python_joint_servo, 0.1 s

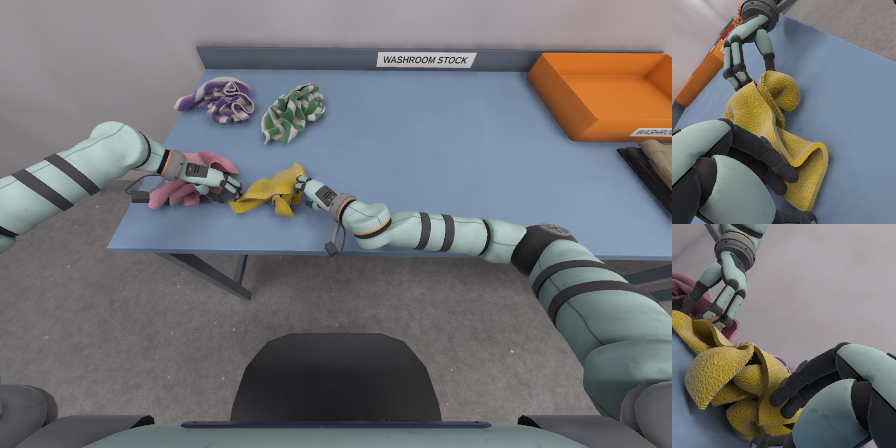R joints 59 36 -69 112 -2 -45 84, 498 79 833, 44 47 -77, 53 56 64, 25, tips 13 21 105, 18 58 105, 4 58 105. L joints 50 73 -45 94 138 -71 -47, 502 268 818, 1 -12 -99, -13 98 -12, 25, tips 12 -21 104, 18 -58 105, 3 -58 105. Torso joints 176. Base. Head 0 49. Camera 178 1 1274, 48 0 -87, 0 -100 0
right.servo_j([1.026, 0.628, -1.198, 1.946, -0.032, -0.778, 1.467])
right.gripper.move(0.025)
right.move_thumb(0.013, 0.021, 0.105)
right.move_index(0.018, 0.058, 0.105)
right.move_middle(0.004, 0.058, 0.105)
left.servo_j([0.876, 1.278, -0.778, 1.633, 2.410, -1.231, -0.827])
left.gripper.move(0.025)
left.move_thumb(0.012, -0.021, 0.104)
left.move_index(0.018, -0.058, 0.105)
left.move_middle(0.003, -0.058, 0.105)
torso.move(0.176)
base.move(0.000, 0.000, 0.000)
head.move(0.000, 0.849)

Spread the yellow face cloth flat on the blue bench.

right.servo_j([1.029, 0.622, -1.197, 1.939, -0.031, -0.777, 1.466])
right.move_thumb(0.013, 0.020, 0.104)
left.servo_j([0.876, 1.273, -0.779, 1.627, 2.406, -1.231, -0.829])
left.move_thumb(0.012, -0.020, 0.104)
